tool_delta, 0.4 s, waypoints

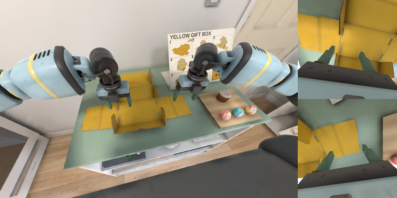R 173 377 325, -8 100 -1, 99 8 14, 88. L -130 371 277, 2 100 1, 99 -2 14, 76. Base. Head -12 50. Camera 453, 0 77 64, 100 0 0

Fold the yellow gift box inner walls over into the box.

R504509539498499500500 L505400488502500498512 B501500500 E499500
